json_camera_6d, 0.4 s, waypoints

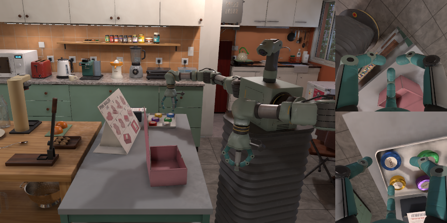R 21 -28 2075, -2 95 31, -66 22 -72, 85, tips 0 -51 147, 44 25 147, -44 25 147. L 271 219 1092, -2 95 31, -26 29 -92, 23, tips 0 20 133, 17 -10 133, -17 -10 133. Base. Camera 693, 2 -95 -31
{"right": {"position": [0.021, -0.028, 2.075], "rotation": [0.752, 0.215, -0.623, -0.659, 0.223, -0.719], "gripper": 0.085, "thumb": [0.000, -0.051, 0.147], "index": [0.044, 0.025, 0.147], "middle": [-0.044, 0.025, 0.147]}, "left": {"position": [0.271, 0.219, 1.092], "rotation": [0.965, 0.101, -0.242, -0.261, 0.291, -0.920], "gripper": 0.023, "thumb": [0.000, 0.020, 0.133], "index": [0.017, -0.010, 0.133], "middle": [-0.017, -0.010, 0.133]}, "base": [0.000, 0.000, 0.000]}

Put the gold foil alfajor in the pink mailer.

{"right": {"position": [0.022, 0.024, 2.093], "rotation": [0.751, 0.217, -0.624, -0.660, 0.221, -0.718], "gripper": 0.073, "thumb": [0.000, -0.043, 0.147], "index": [0.038, 0.022, 0.147], "middle": [-0.038, 0.022, 0.147]}, "left": {"position": [0.271, 0.219, 1.092], "rotation": [0.965, 0.100, -0.242, -0.261, 0.301, -0.917], "gripper": 0.024, "thumb": [0.000, 0.021, 0.134], "index": [0.018, -0.011, 0.133], "middle": [-0.016, -0.009, 0.132]}, "base": [0.000, 0.000, 0.001]}
